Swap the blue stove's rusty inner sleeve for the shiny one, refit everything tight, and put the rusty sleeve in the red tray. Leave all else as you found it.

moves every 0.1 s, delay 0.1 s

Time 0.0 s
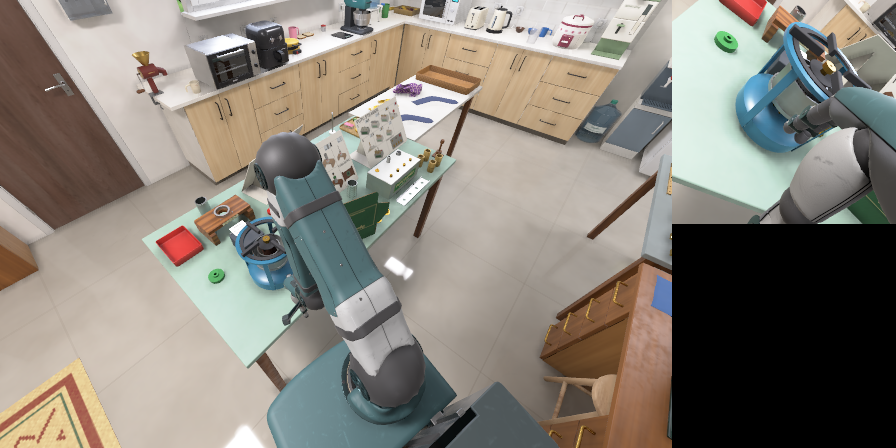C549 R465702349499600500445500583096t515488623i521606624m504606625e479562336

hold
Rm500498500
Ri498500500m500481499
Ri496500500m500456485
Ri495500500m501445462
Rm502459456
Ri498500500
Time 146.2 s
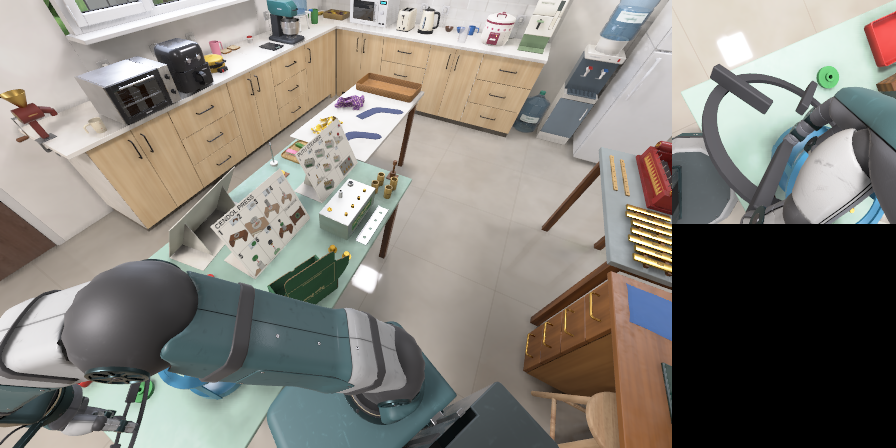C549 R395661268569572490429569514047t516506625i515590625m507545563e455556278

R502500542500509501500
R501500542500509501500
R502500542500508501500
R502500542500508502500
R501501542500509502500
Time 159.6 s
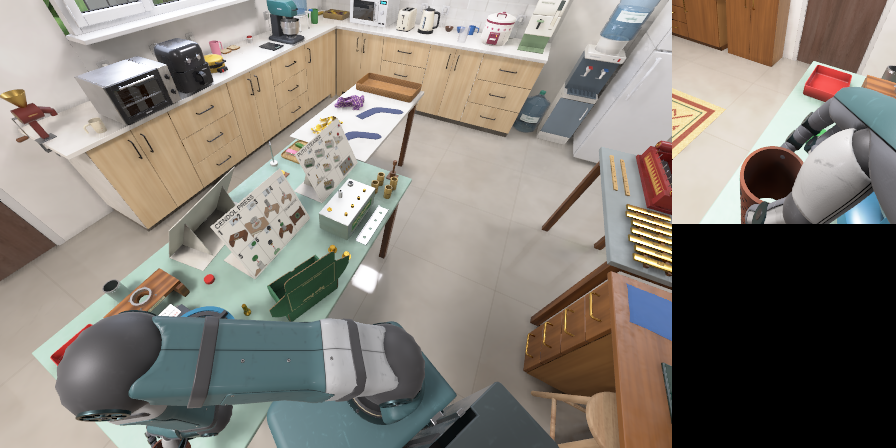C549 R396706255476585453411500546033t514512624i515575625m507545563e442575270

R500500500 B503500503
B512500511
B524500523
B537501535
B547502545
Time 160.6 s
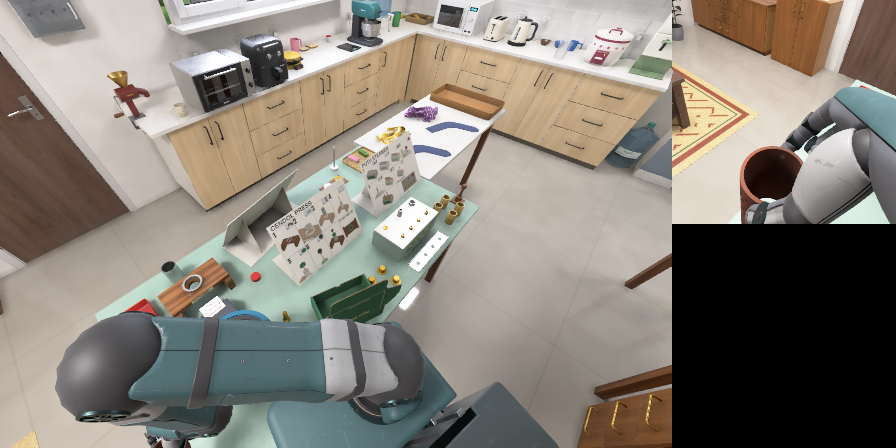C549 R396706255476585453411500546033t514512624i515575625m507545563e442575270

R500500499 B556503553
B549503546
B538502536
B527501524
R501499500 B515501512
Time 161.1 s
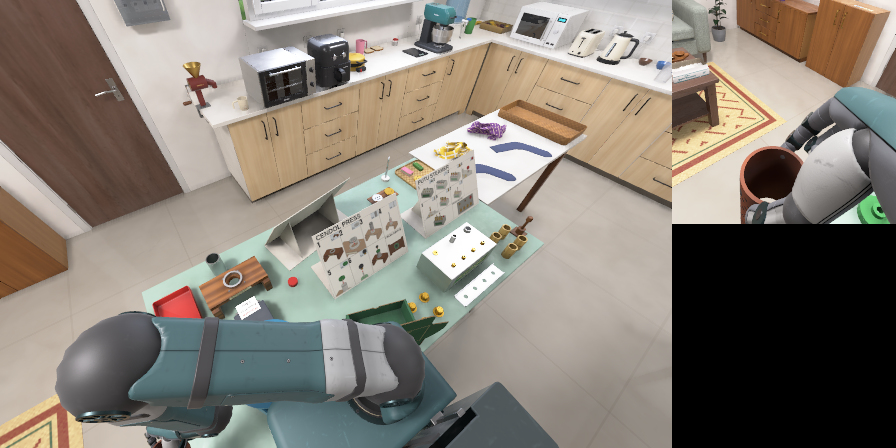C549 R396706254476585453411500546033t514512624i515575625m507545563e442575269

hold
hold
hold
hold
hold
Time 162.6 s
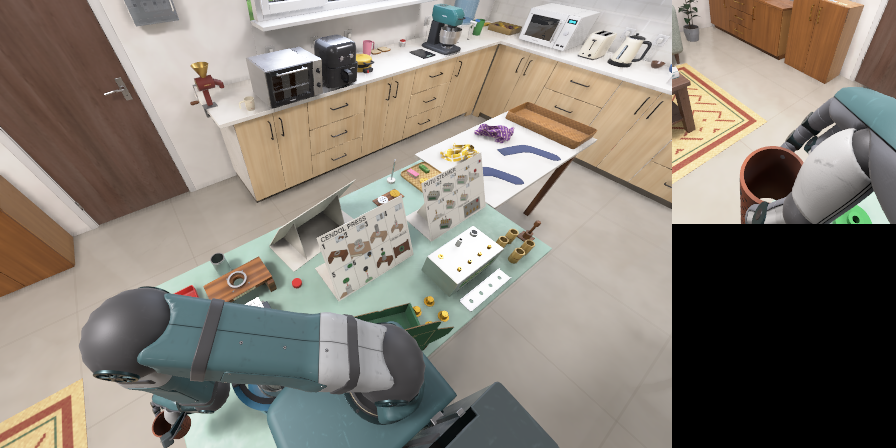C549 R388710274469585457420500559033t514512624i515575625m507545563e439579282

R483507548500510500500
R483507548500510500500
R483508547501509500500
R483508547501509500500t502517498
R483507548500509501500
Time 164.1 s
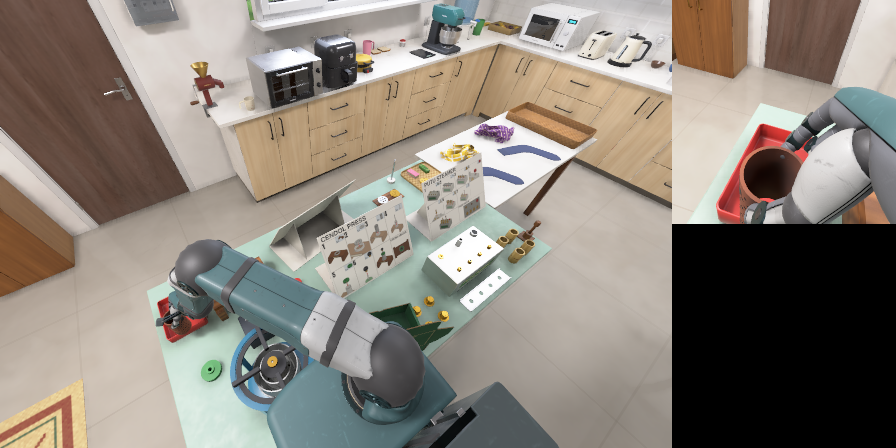C549 R359722345453585474451500587033t515512624i515575625m507545563e441603316

R495501516
R499501506
hold
hold
R493501508
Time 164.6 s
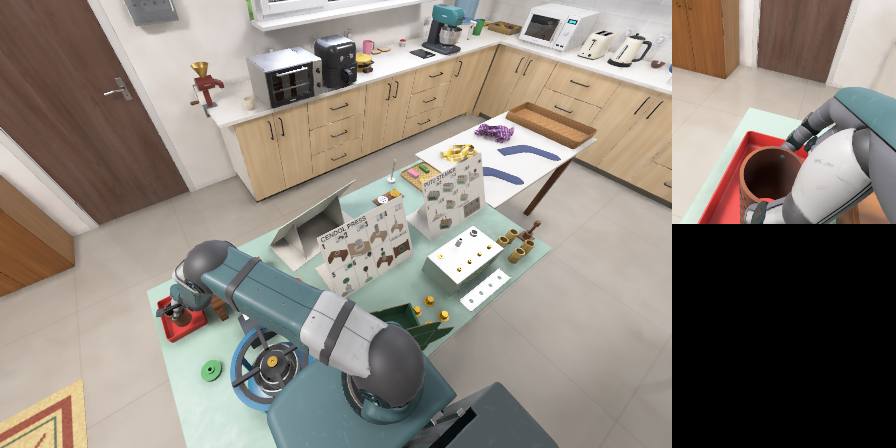C549 R358723349453585475452500588033t515512624i515575625m507545563e441605318

R485505516500501500500
R481514520500502500500
R481522520
R489526514
R496526506
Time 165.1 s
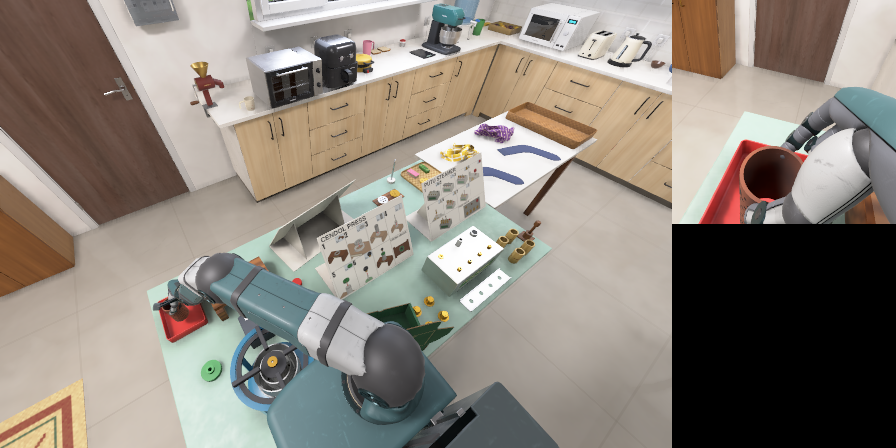C549 R349731358453585476454500589033t515512624i515575625m507545563e442622319

R500522502
R501517501
R501512501
R500509501
hold
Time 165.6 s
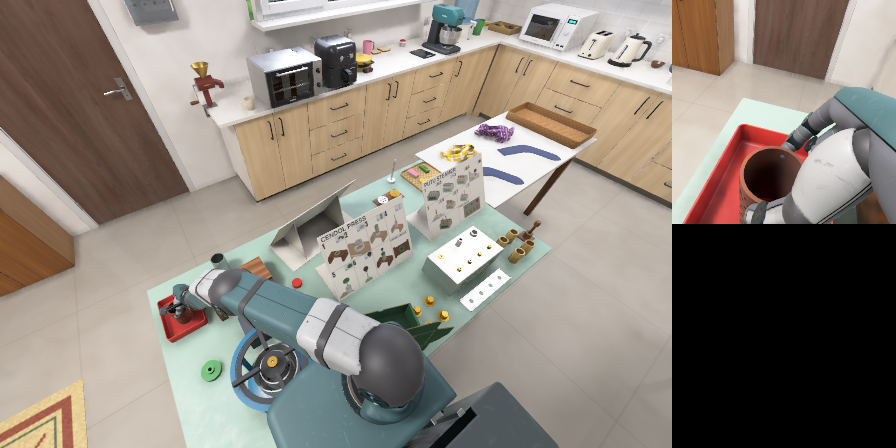C549 R349740358453585476454500589033t515512624i515575625m507545563e443633319

R501501500
hold
hold
Rt500513499i502488499
R500500500t500504500i501496500
Rt500499500i500501500
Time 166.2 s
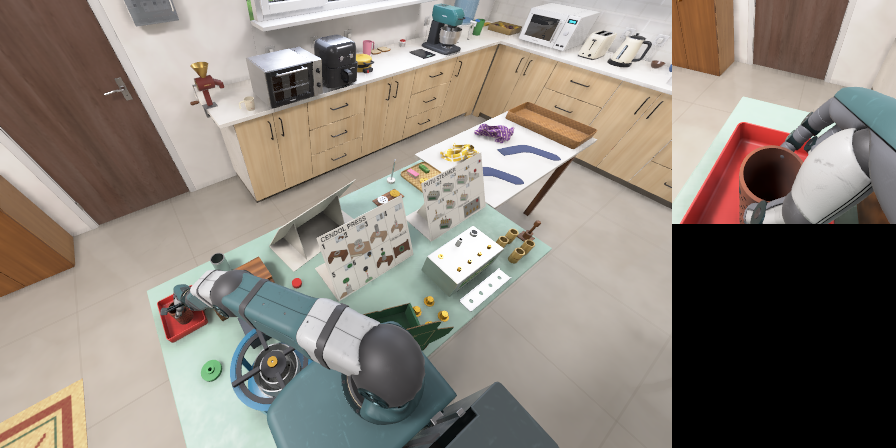C549 R349740358453585476454500589034t516511625i515576626m507545563e443633319

R500499500t500497500i499503500
R504493502500501500500t500495500i499505500
R508485504t500484499i500519499m500499505
R512475506500502500500t500485500i501520500m500500506
R516468508500502500500t500490500m500500506
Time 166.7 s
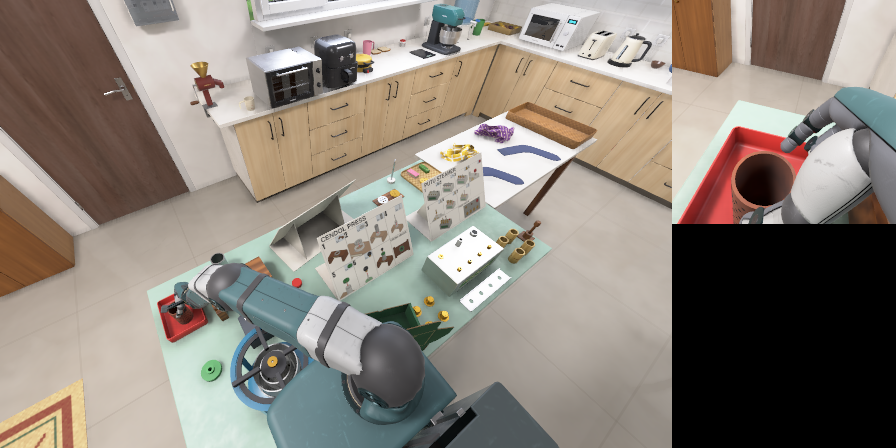C549 R352734360452585477456500590057t516497624i515594625m507544567e442624321

R519463509500503500500m500500506
R519463509500503500500m500499505
R516467508
R512474506500502499500i500499500
R507486503
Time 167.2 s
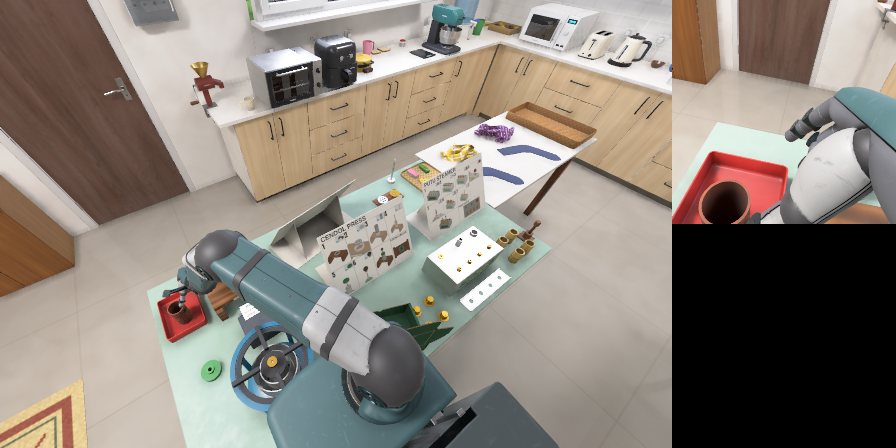C549 R361716364451585479460499592062t516494625i515599626m507543574e445602324

hold
R500500500
R499500500500500500500
hold
hold
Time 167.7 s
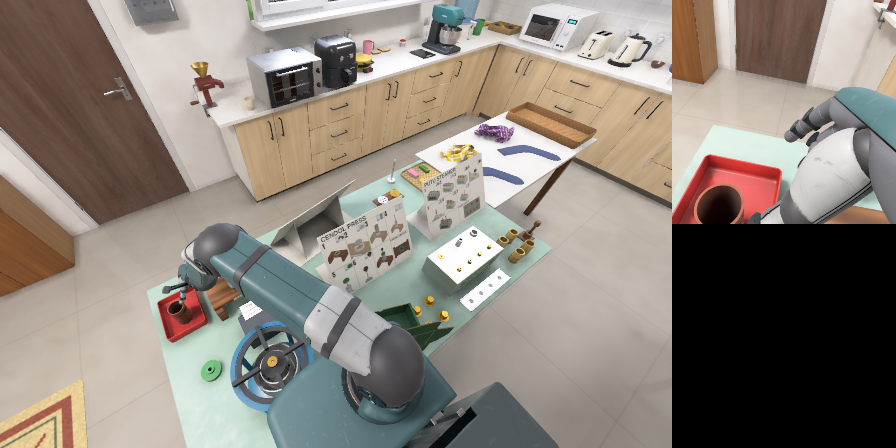C549 R361715365451585479460499592061t516494625i515598626m507543574e445601324

hold
hold
hold
hold
hold
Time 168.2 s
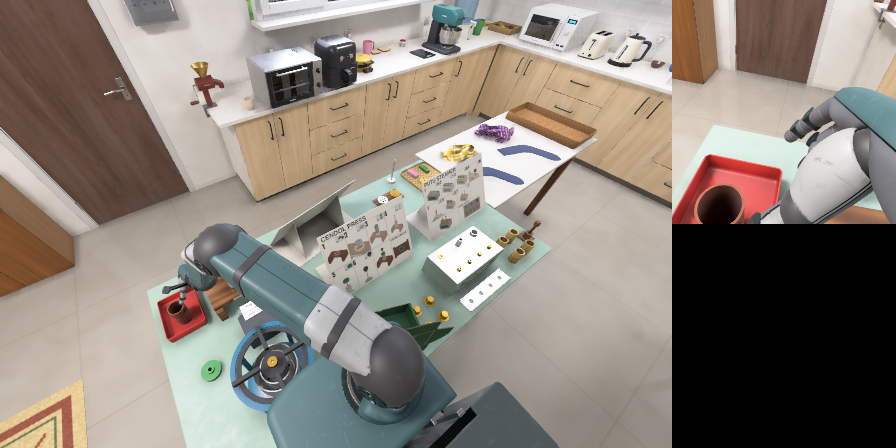C549 R361715365451585479460500592061t516494625i515598626m507543574e445601324

done
